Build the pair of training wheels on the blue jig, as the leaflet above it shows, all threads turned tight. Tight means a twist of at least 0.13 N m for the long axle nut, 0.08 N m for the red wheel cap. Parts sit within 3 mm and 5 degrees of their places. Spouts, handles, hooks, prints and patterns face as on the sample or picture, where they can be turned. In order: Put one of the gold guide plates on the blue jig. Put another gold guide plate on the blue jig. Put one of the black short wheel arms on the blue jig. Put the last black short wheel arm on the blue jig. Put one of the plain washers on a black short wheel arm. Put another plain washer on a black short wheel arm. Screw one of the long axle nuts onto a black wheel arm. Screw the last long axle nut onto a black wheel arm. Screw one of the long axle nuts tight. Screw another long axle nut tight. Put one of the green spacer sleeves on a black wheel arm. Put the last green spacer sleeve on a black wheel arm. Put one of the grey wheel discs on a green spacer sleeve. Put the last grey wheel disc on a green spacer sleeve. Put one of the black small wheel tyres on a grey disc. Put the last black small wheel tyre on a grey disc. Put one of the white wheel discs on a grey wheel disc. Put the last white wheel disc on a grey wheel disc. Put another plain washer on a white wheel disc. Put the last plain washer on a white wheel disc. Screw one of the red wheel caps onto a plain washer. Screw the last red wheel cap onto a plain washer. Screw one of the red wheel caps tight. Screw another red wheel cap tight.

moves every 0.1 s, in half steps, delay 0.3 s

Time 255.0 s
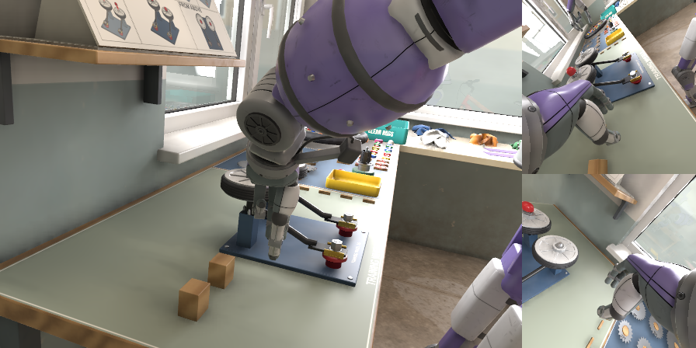C516 R540539504498600500400498509047t515516624i523578625m506578625r490540566e631468528 L511565383500600500493500400045t515483625i524423625m507423625r490460566e547478312

R531514565500538500500
R533518565500538500500
R533520565500536500500
R533520565500536498500
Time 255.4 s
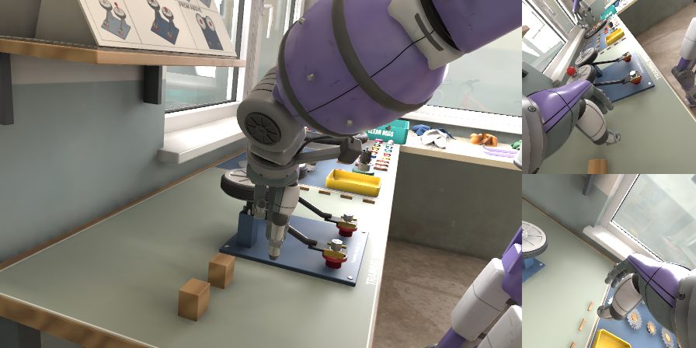C516 R547542518498600500407499536047t515516624i523578625m506578625r490540566e637465529 L511565383500600500493500400045t515483625i524423625m507423625r490460566e547478312

R534522569500538498500
R534524569502538500500
R534526569502538500500
R534528569500538500500
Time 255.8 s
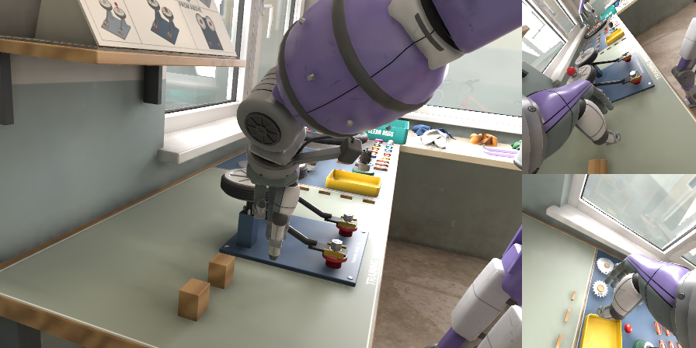C516 R554546533499600500420499560047t515516624i523578625m506578625r490540566e640464529 L511565383500600500493500400045t515483625i524423625m507423625r490460566e547478312

R534534571500536500500
R536538573500536500500
R538544576500536500500
R538552574500536500500
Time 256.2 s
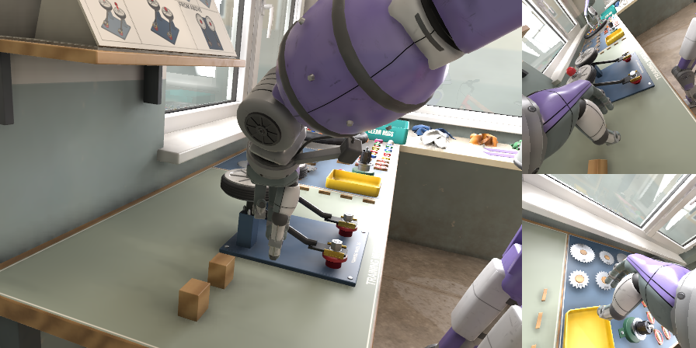C516 R561552548499600500441499581047t515516624i523578625m506578625r490540566e641464528 L511565383500600500493500400045t515483625i524423625m507423625r490460566e547478312

R536564573500536498500e471538491
R531572565502532498500e461546487
R522572546502524500500
R514568527502516500500
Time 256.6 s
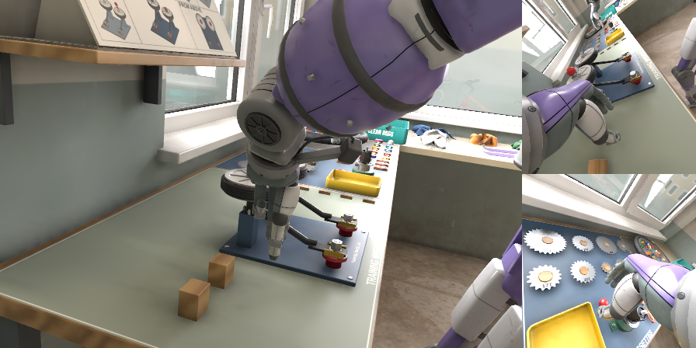C516 R570563565499600499465500594047t515516624i523578625m506578625r490540566e639470527 L511565383500600500493500400045t515483625i524423625m507423625r490460566e547478312

R507556513500510500500
R500536504
R500518500
hold
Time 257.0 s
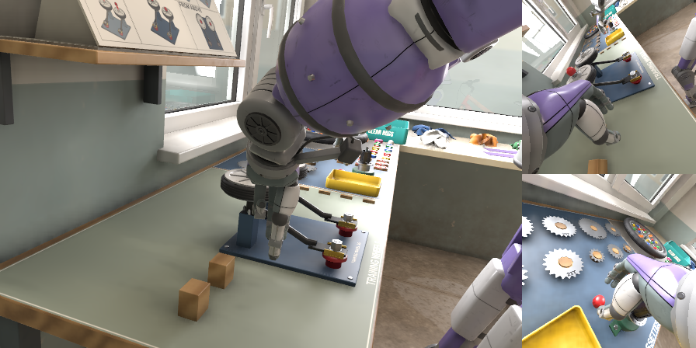C516 R574579574499600500482500598047t515516624i523578625m506578625r490540566e630482523 L511566383500600500493500400045t515483625i524423625m507423625r490460566e547478312

hold
hold
R500512498502500498500t500506500i500495500m500495500
R502526496
R502530496i500495500m500495500
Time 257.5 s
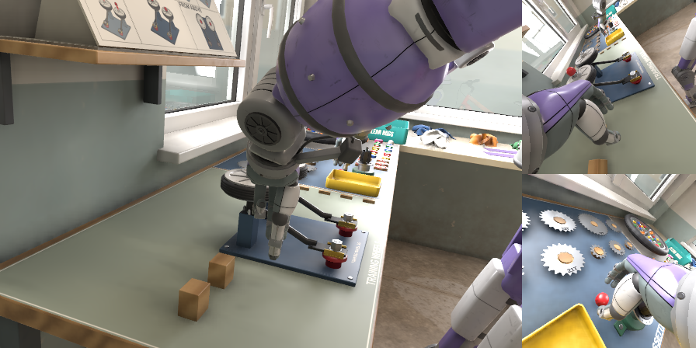C516 R574582574499600500482500598047t515516624i523578625m506578625r490540566e628484522 L511565383500600500493500400045t515483625i524423625m507423625r490460566e547478312

R502522500t500504500i500495500m500495500
R500514500i500495500m500495500
Rt500503500i500495500m500495500
Rt500504500i500495500m500495500
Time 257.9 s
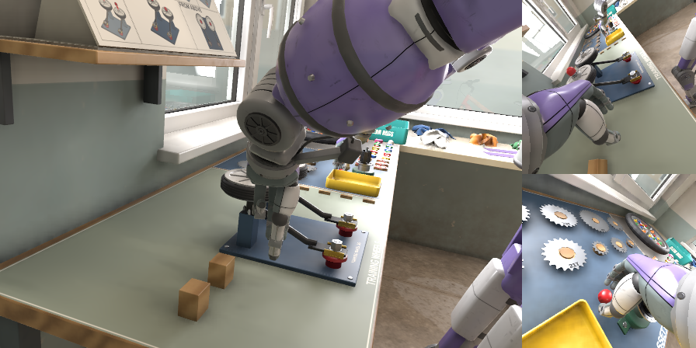C516 R574586574500600501482499598036t515522624i523572625m506572625r490540566e626488519 L511565383500600500493500400045t515483625i524423625m507423625r490460566e547478312

Ri500495500m500495500
Rt500505500i500495500m500495500
Rt500505500i500495500m500495500
Rt500506500i500495500m500495500
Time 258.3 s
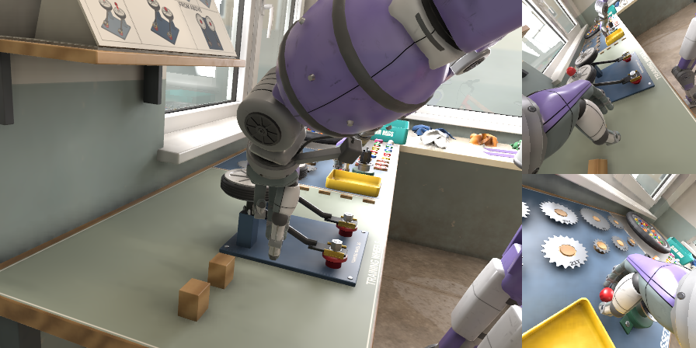C516 R574587573500600501482499598027t515524624i523566626m506566625r490540566e626488519 L511565383500600500493500400045t515483625i524423625m507423625r490460566e547478312

Rt500502500i500499500m500499500
Rt501509498i500497499m500497498
R500500500t501516496i499494498m500494497r500500497
R500490500t502520494i499492497m499492496
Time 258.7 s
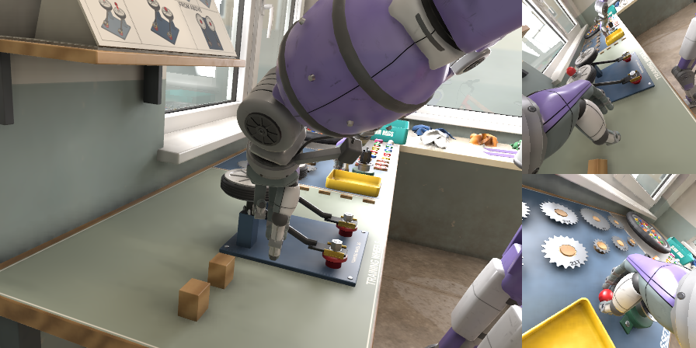C516 R574587574500600501482499598022t515524625i524561626m506562626r490540566e626488519 L511565383500600500493500400045t515483625i524423625m507423625r490460566e547478312

R500478502r500500497
R500474502t502519495i498490497m499490496r500500497
R500478500t501518495
R500486500r500500497
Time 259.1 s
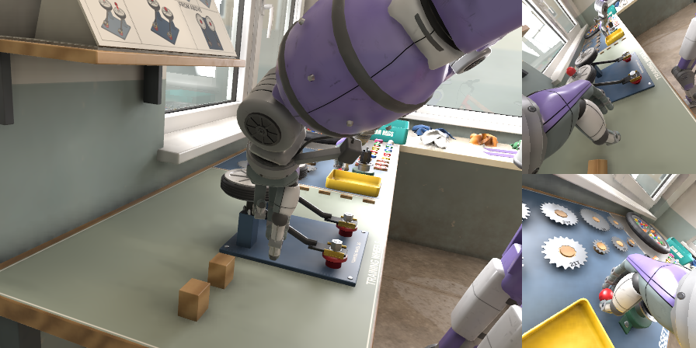C516 R574586574500600501482499598020t515527624i524561626m506561625r490540563e626488520 L511565383500600500493500400045t515483625i524423625m507423625r490460566e547478312

hold
Rr500501497
hold
R500496500500498500500 L500496500500498500500t500499500
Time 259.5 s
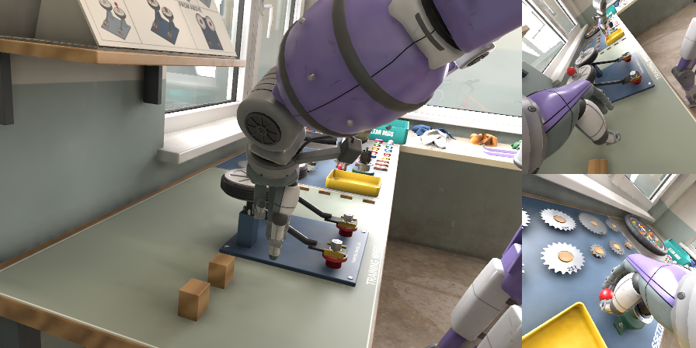C516 R574582574500600501482499598019t515527624i524561626m505561625r490540559e629485522 L511565383500600500493500400045t515483625i524423625m507423625r490460566e547478312

R498476498500490500500i498489496r500501499 L500482500500488500500t500494499i499503500m500502500
R497454494500482500500 L500466502500478500500t500499500i500502500m500501500
R491438483498474500500 L500458504500470500500i500501500
R486432471498466500500r500501499 L499458506500466500500
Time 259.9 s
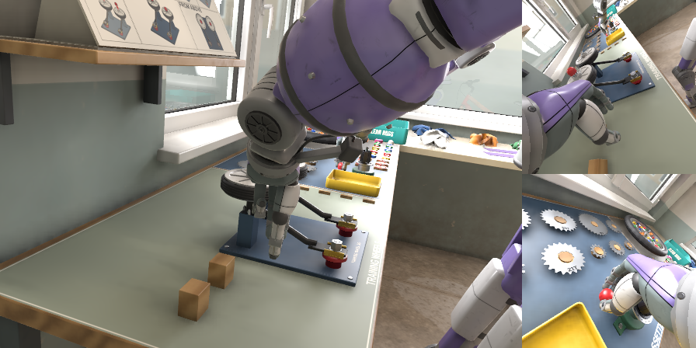C516 R574581573500600501480499598019t515527624i524561626m505561625r490541557e629484522 L511565383500600500495500400044t515483625i524423625m507423625r490460566e547478312

R481438464500464500500 L497462508500464500500
R477444460500462500500 L497462512500464500500
R476454458498462500500 L499466514500464500500
R476460456498462500500 L497468514502464500500
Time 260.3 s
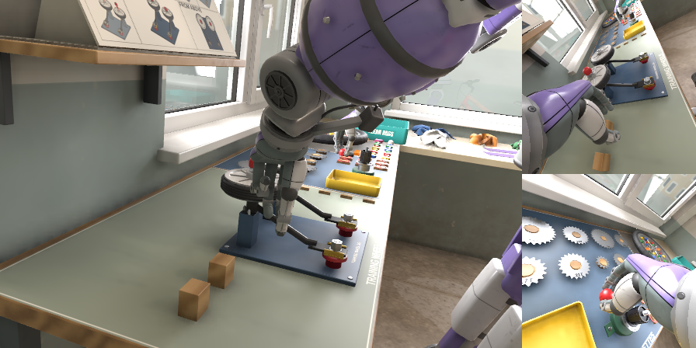C516 R571566568500600501457499590019t515527624i524561626m505561625r490543556e638471527 L511555384500600499521499402042t515482625i524425625m507425625r490460566e549471306

R476466456498464500500 L497472514502464500500
R476468458500464500500 L497474514500464498500
R478470458500464502500 L495476516500464498500
R478474456498464502500 L494476518500464500500
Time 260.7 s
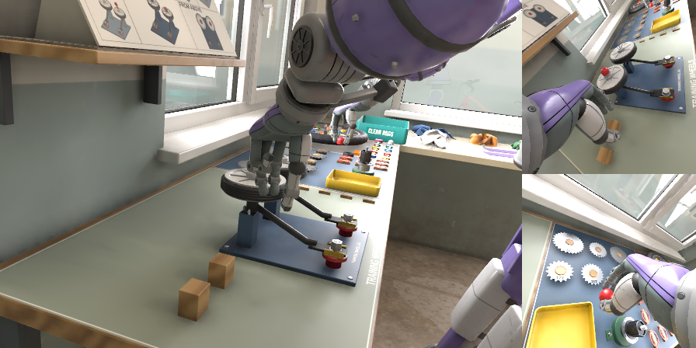C516 R566557558500600500433500575019t515527624i524561626m505561625r490543556e642464528 L510548387499600500546500411042t515482625i524425625m507425625r490460566e551470304

R478476458498464500500 L496478520500464500500
R476478458500462500500 L496480522500466500500
R476480458500462500500 L494480522500464500500
R476480458500462500500 L494480524500464500500
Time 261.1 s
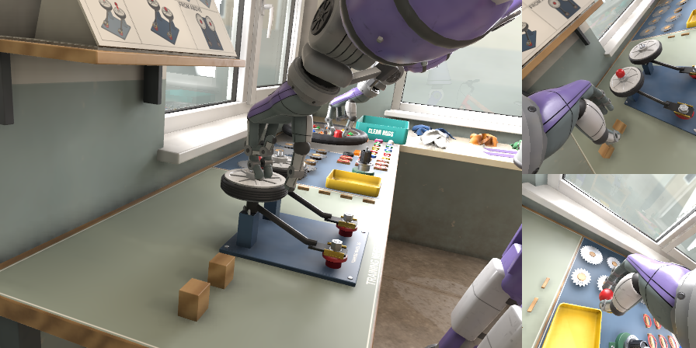C516 R561551549500600500416500554019t515527624i524561626m505561625r490543556e644461529 L509543391500600500568500426042t515482625i524425625m507425625r490460566e551473305

R478482458498464500500 L496484524500464500500e483522529
R478482458498462500500 L496486526500464502500
R478484458500462500500 L494488526500464502500
R478486458500462500500t500518495m501491497 L496490526500464500500
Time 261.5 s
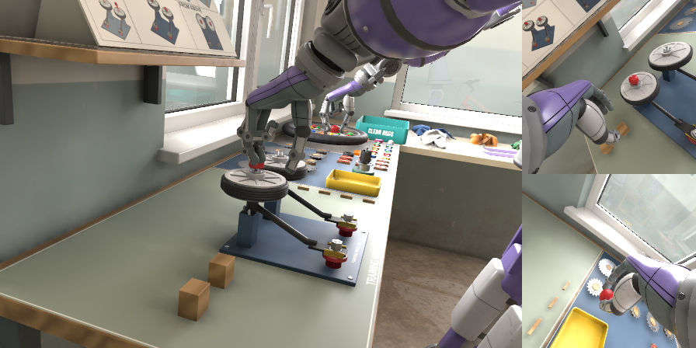C516 R556547540500600500404500528019t515527624i524561626m505561625r490543556e643459529 L508539396500600500585500447042t515482625i524425625m507425625r490460566e548477310

R478486456500462500500 L496490528500464500500
R478486458500464500500 L496490528500466500500
R478486458500462500500e478502502 L495494530500466500500
R478488458500462500500 L493496530500464500500
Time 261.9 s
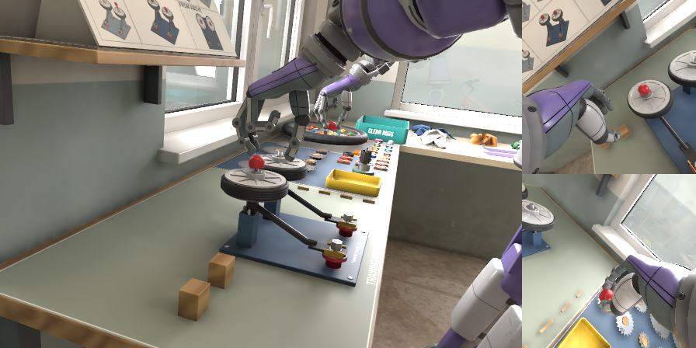C516 R551543530500600500400500500019t514527624i524561626m507561626r490543556e641460529 L507536401500600500596500472042t515482625i524425625m507425625r490460566e544484319

R476488458500462500500 L493496532500464500500
R477490460498464500500 L495500530498466500500
R476488458498462500500 L495500532500466500500e484522565
R478490456500462500500 L495502534500464502500e486518567
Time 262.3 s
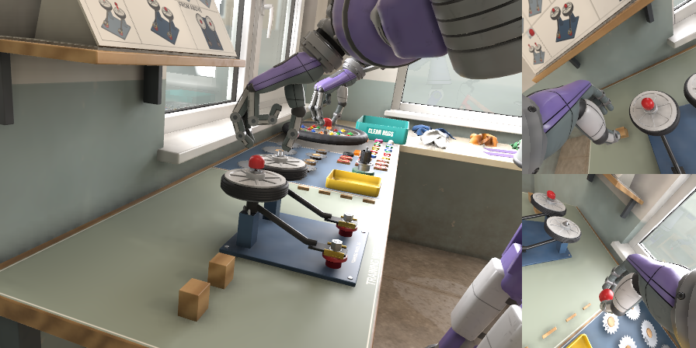C516 R547541521500600500404500473020t513527624i524561625m507561626r490543556e636461530 L505535408500600501600500499042t515482625i524425625m507425625r490460566e541491332

R476490456500462500500t503519495m499490496 L495504536500464500500
R476488458500462500500 L495502536500466500500
R478492456500464500500 L497510536500466500500
R476492454500464500500 L497514540500466500500
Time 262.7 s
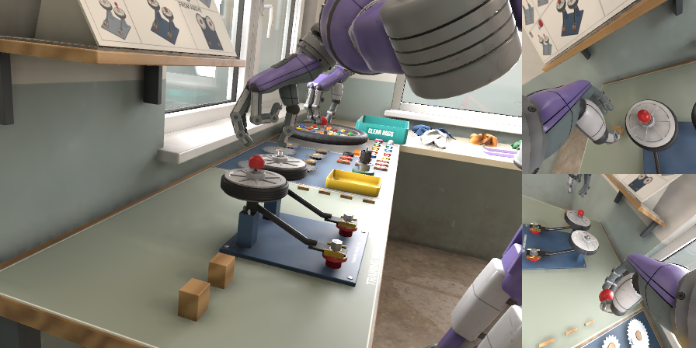C516 R542538513500600499414499450020t513527624i524561625m507561626r490543556e631464529 L505535414499600500598500522042t515482625i524425625m507425625r490460566e539494342

R476492456500464500500 L494518542500466500500
R474494456498462500500 L495522540500468500500
R474492452498462500500 L498524528500480502500
R474494452500464500500 L499522512
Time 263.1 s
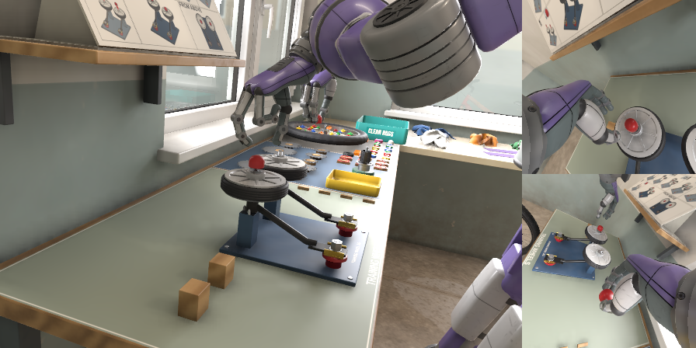C516 R537537503500600499431500428020t514527624i524561625m507561626r490543556e623468528 L503537422500600501589500546042t515482625i524425625m507425625r490460566e539498358

R472494449500464500500e443508483 L500514504
R472496447500464500500
R470498447500464500500t504519495
R471500445500464500500
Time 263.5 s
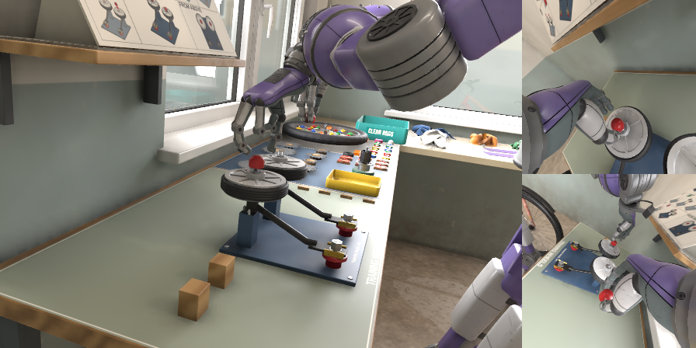C516 R532535493500600499454499411020t514527624i524561625m507561626r490543556e612471525 L503542427499600500582501557042t515482625i524425625m507425625r490460566e541500368

R469500443500464500500
R467504439500464500500
R464510433500462500500
R465518435502466500500
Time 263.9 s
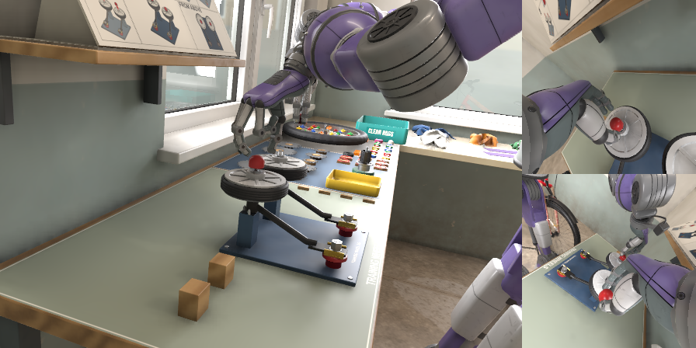C516 R525535481501600498480499402020t516526625i524561625m507561626r490543556e599474520 L503542427499600500582501557042t515482625i524425625m507425625r490460566e541500368

R469532441502470502500e437510442
R476542454500476502500t501519495e448510447
R486538473500486500500e469514461
R495532490e488514479
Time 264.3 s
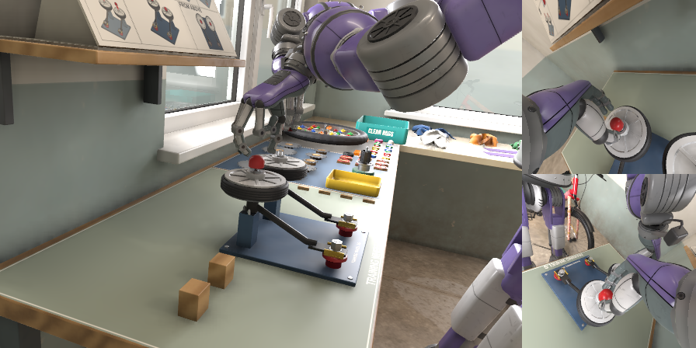C516 R518538467501600499507499400020t516526625i524561625m507560626r490543556e584477509 L503542427499600500582501557042t515482625i524425625m507425625r490460566e541500368

R498516500 L500498500
R500506500
hold
hold
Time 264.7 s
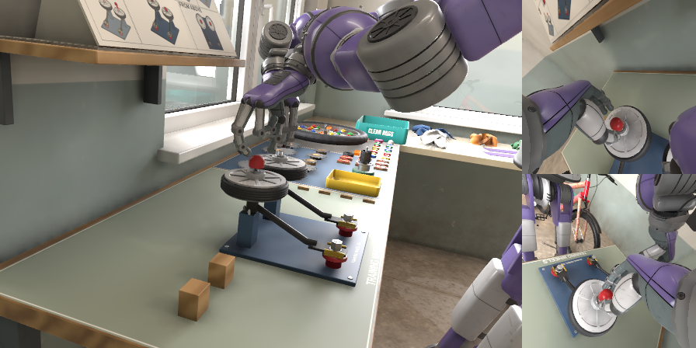C516 R515546462501600499515499401020t516526625i524561625m507560626r490543556e576479500 L503542427499600500582501557042t515482625i524425625m507425625r490460566e541500368

R500500502498500496500
R500500502495500494500
R498500502495500492500
R498502502495500492500
R498506502t500519495i499490497
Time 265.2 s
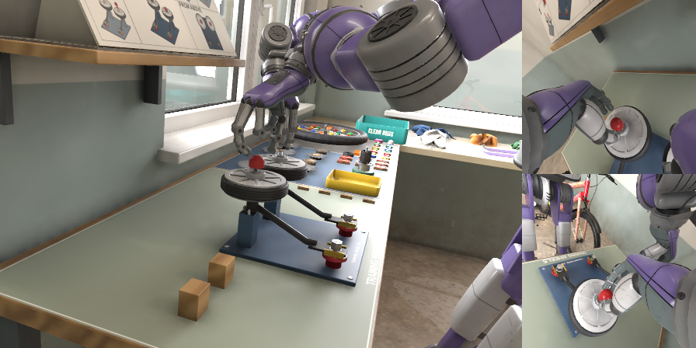C516 R516546462502600499515498401020t516526625i524561625m507560626r490543556e576480499 L503542427499600500582501557042t515482625i524425625m507425625r490460566e541500368

R500510500
R500508500
R500504500
hold
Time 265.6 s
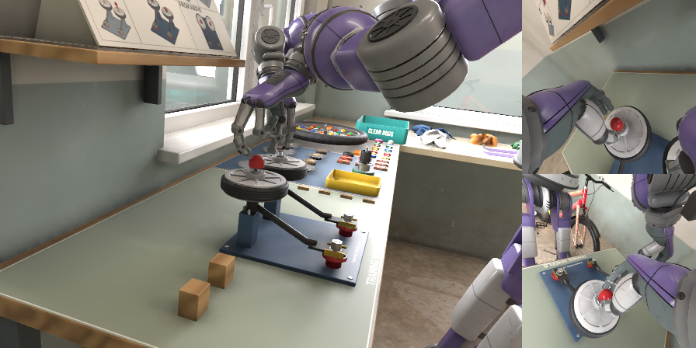C516 R515546462507600495515494401019t516526625i524561625m507561626r490543556e574480496 L503542427499600500582501557042t515482625i524425625m507425625r490460566e541500368

hold
hold
hold
R500502502505500506500t503527491i497487495m499487494 L500514500498500498500t500495500i500505500m500505500
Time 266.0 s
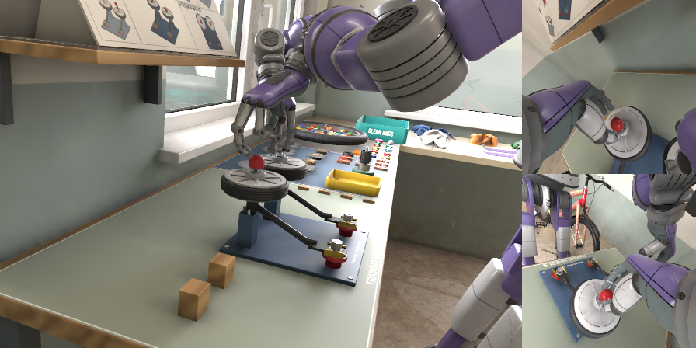C516 R515547462507600495515494401019t515526625i525560626m507561626r490543556e574480495 L503542427499600500582501557042t515482625i524425625m507425625r490460566e541500368

R500500502511500515500t504530490i497486495m499486493 L500526500
Ri496485494 L500528500t500495500i500505500m500505500
Rm499485492 L500522500500498500500t500495500i500505500m500505500
L498514500t500495500i500505500m500505500
L498506500500500500500t500495500i500505500m500505500
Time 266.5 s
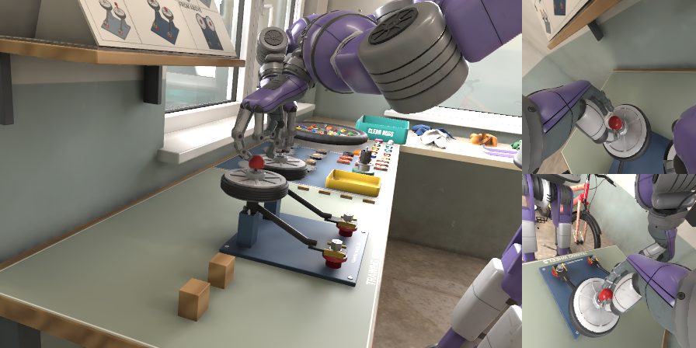C516 R515547462501600500516500401018t515528625i525561626m507561626r490543556e576480499 L503546427500600499582500557034t515478625i524429625m507429625r490460566e542501369

R500500502 Lt500495500i500505500m500505500
R500500502500508502500 L500500498500508500500t500500499i500505500m500505500
R500500502502544502500 L498500500500544500500i500501500m500505500e486488455
R498500502502582500500 L500502500500582500500t501488497i499505498m500503498r500500499
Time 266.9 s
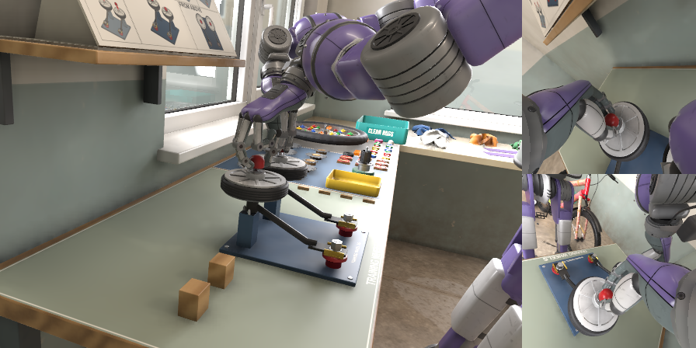C516 R515547462500600500515500401019t516527625i523561626m507561625r490543556e576480499 L503548427500600500582500557023t515473625i524435626m507435625r490460566e543502369

R500500504500596500500e569498560 L502500500500594498500t502476493i498509496m499506496r500500497
R500500504500594502500 L502500500500592498500t503468489i498514495m499510495
R502500504498590500500 L500500500502588500500t502472489m499511495r500500497e483462420
R502500502498586500500t501528490m499485493e551526516 L500498500502586500500t502473490i498516495r500500497
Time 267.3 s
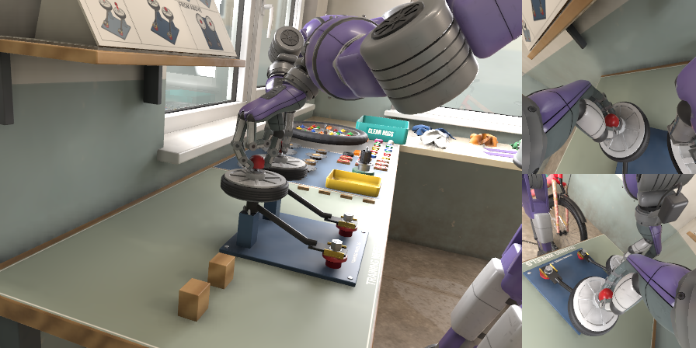C516 R515548462500600501484501401019t516528625i523561626m507561625r490543556e584481506 L502549427500600499596500528021t515473624i524437625m507438625r490460566e540500360

R502500498498586500500e557566491 L500498500502588498500
R502500500500592502500e553586468 L500500500500592498500r500500497
R502500502500598502500 L500500500500594498500
R502500502500590502500 L502500500502586498500r500499497e471442487
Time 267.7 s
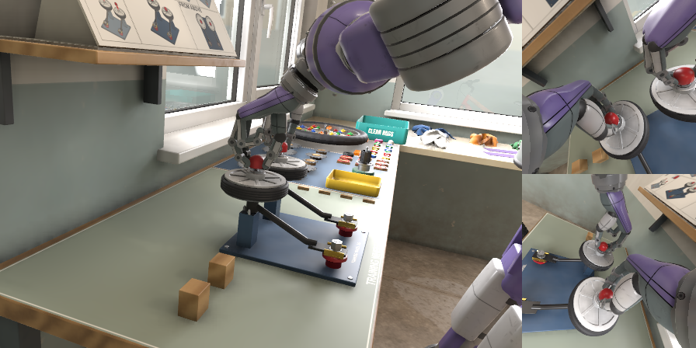C516 R515548462501600500421501439019t516528625i523562626m506561626r490543556e598486512 L503549427500600499589500455018t515469624i524436625m506438624r490460561e536490340

R502500502502580500500 L502500500502576498500
R502500500502572500500 L500500500500570498500
R502500500500570500500 L500498500500570498500t505474490m500512495r500499499
R502498498500568500500 L500498500500566498500
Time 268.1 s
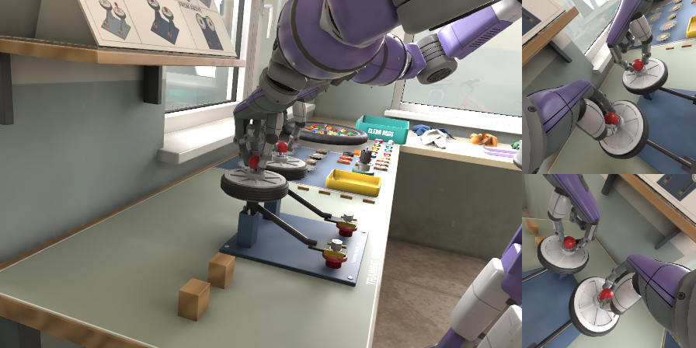C516 R515548462500600499400500493019t515528625i523562626m506561626r490543556e603497506 L503549427500600499549499413018t514469624i525436625m506437624r490460558e532480336

R502500498502570500500 L500500500500568498500
R502500498502582500500 L502498500500582500500r500499499
R502500498500590498500 L502498500500590500500
R502500498500564498500 L502498500500564498500
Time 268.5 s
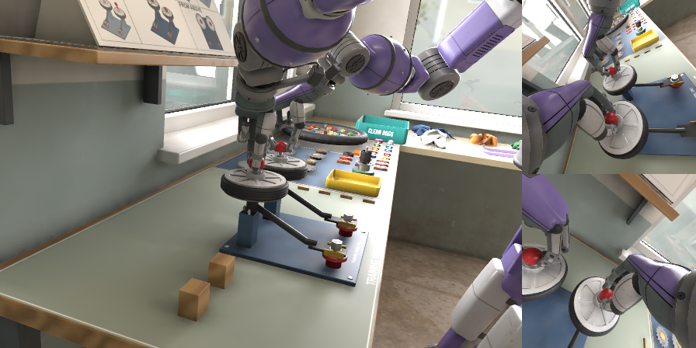C516 R515547463500600499413500550019t515528625i523562626m506561626r490543556e599507492 L502549427500600499493499400018t514469624i525436626m506437624r490458556e528476342

R502500496502524500500 L502498500500524500500
hold
hold
R502504498500500498500t501522492i498486495m499487494 L502498500500500500500t504478492i497513495m500509496
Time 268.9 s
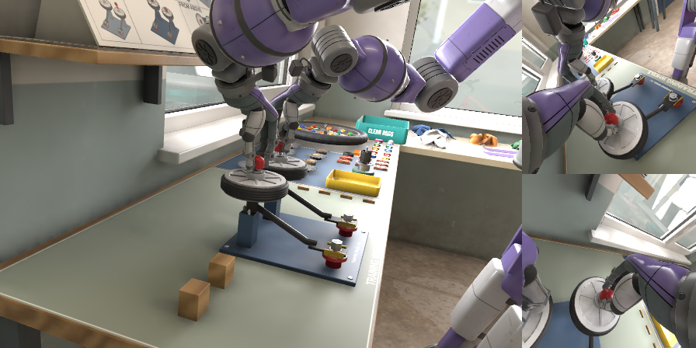C516 R515548463500600500448500586019t515528625i523561626m506561626r490543556e593510480 L502549427501600500446500416018t514470624i525436625m506437625r490457556e527478352

R502508498t500509498i499495499m500495498 Lt501492498i499505499m500504499
Rt500499500i500501500m500501500 L502500498t500501500i500499500m500499500
R504506496498494500500i500502500 L502500498500494502500t500501500m500499500
R502506498498460500500t500499500i500502500m500502500e521492540 L500500498498460502500t500501500i500498500m500498500
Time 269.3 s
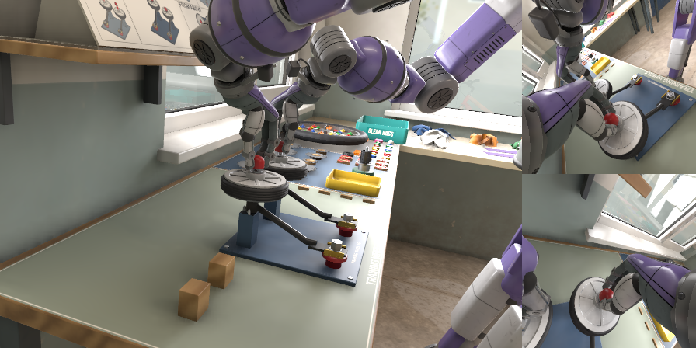C516 R515548463500600500449499586019t515528625i524562626m506561626r490543556e593510480 L502549427501600500445500416018t514470624i524436625m506437625r490457556e527478353

R500504498500424500500t500498500i499502500m500502500 L500502498498424500500t501501500i500498500m500498500e506484436
R502500498500416500500t500495500i499505500m500506500r500500501 L500500498500416500500t501504500i500495500m500495500r500500501
R502500500500424500500t500492499i500509499m500511499r500498505 L500498500502422502500t501508500i500493500m500491500r500501505
R498498500498432500500t500495499m500509499r500499505 L500498502502430502500t501506500m500491500r500503506e507490464
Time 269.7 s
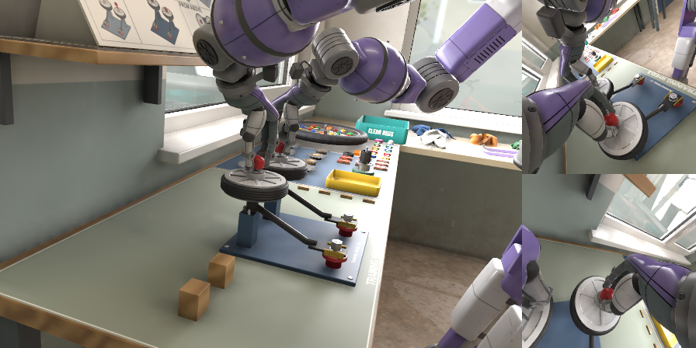C516 R515549463500600500433500574024t515526625i524565626m506564626r490543556e597509487 L503549427500600499462499408024t513473624i524434626m506434625r490457556e528477346

R498498500498432500500t500498500m500504500r500499505 L502500502502432500500m500496500r500502507
R500500502498432500500i500501500r500499505 L502500502500432500500m500501500r500501505
R500500502500432500500t500501500r500499505 L500498502500432500500r500500504
R500498502500426500500t500501500e498450546 L500500500500426500500
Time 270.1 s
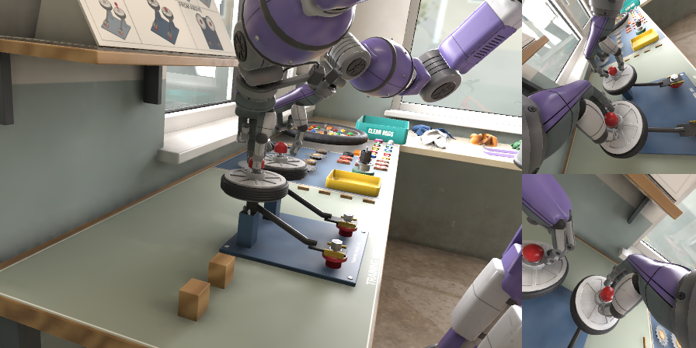C516 R515549462500600500404500527039t515519624i523573625m506574625r490542560e602503500 L503549427500600499518499402038t515479624i524427626m506425625r490460561e529475338

R500500500498414500500 L500500500500414502500
R498500502498408500500 L498498502502406502500
R498500504498410500500e462450519 L498500502500406502500
R498496504498412500500 L498500500498410502500
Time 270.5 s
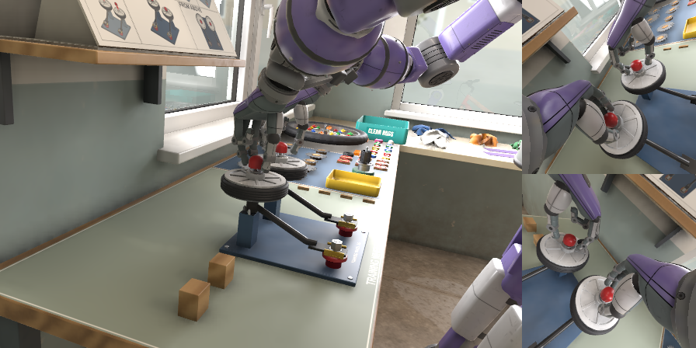C516 R516549462500600501404501473039t515520624i523573625m506574625r490541566e602493509 L503549427501600499566498425038t515480624i524427626m506427625r490460566e533483338

R498496500498410500500 L500502500498410502500
R498498498498406500500 L500502500500406502500e513536581
R498498498500400500500 L500500502498400500500
R498498498500400500500 L500500502498402500500
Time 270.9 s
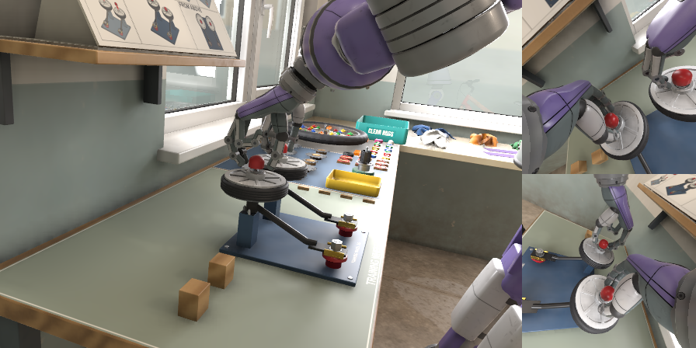C516 R516549463500600501442501419038t515520624i523573625m506574625r490541566e593486510 L503548427501600500599499484038t515480624i524427626m506427625r490460566e537494349

R498498498500428500500 L504502500498430500500
R500500500500472500500 L504502498498472500500
R502500500
hold
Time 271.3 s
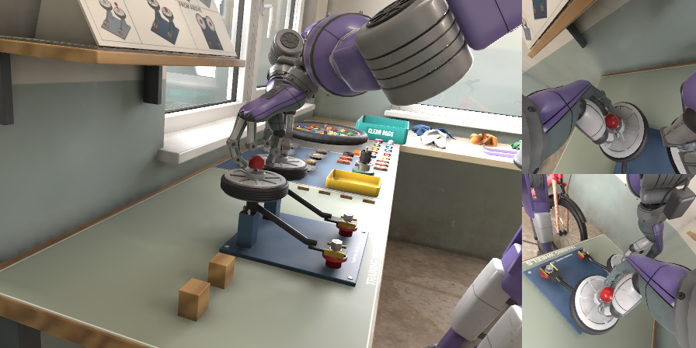C516 R515549463500600500503500400038t515520624i523573625m506574625r490541566e581484501 L502548427500600501588500547038t515480624i524427626m506427625r490460566e539499364

Rt500501500i500499500m500498500 Lt500498500i499503500m500501500
Rt500505500i500496500m500495500 L498502502t500495500i499506500m500505500
R500502498502500498500i500496500m500495500 L498500504i500506500
Rt500505500i500496500m500495500 L500500502498502500500t500496500i500506500m500505500
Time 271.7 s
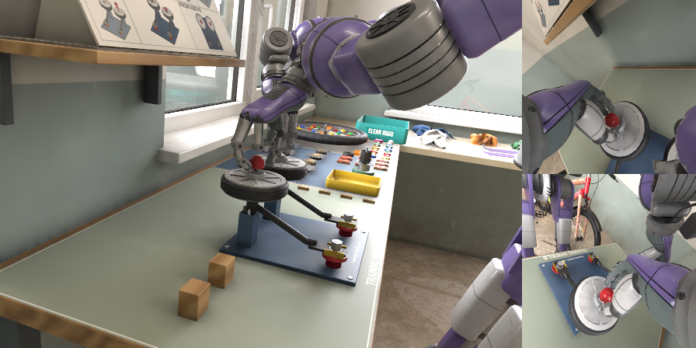C516 R515548462500600500515500401038t515520624i523573625m506574625r490541566e578484498 L503548427500600500582500557038t515480624i524427626m506427625r490460566e541500368

Rt500504500i500496500m500495500 Lt500496500i500506500m500505500
Rt500504500i500496500m500495500 Lt500496500i500506500m500505500
R500500500500504500500t500499500i500496500m500495500 L500500500502502498500t500496500m500505500
R500500500500536500500i500496500m500495500 L500500500502536498500t500498500i500503499m500501500e489488465
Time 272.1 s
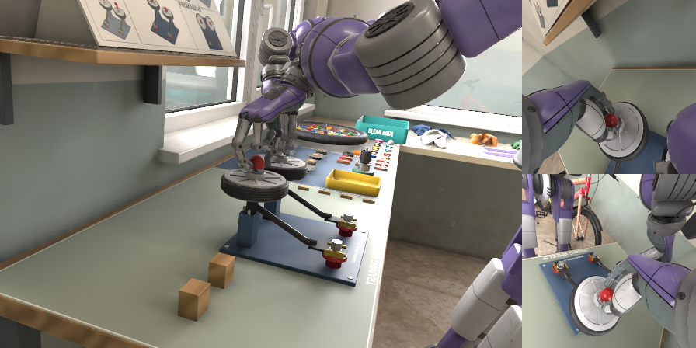C516 R515549462500600501515500401029t515525624i523569625m506568625r490541566e577484498 L503549427500600499582500557028t515475624i524433626m506432625r490460566e540500368

R500502500500576502500i500496500m500499500 L500500502500576500500t501487496i499508497m500505497r500500498
R500500502500594502500i500495500 L502500500500594500500t502476492i498512496m500510495r500500497
R502500502500594500500t500509498i500497499m500495498e566502552 L502500498500594498500t503471489i498513495m500512494r500500497e481468412
R500500502500596500500t501520494i499493497m500489495r500500497e563510538 L500500498500596498500t502474490i497514495r500500497
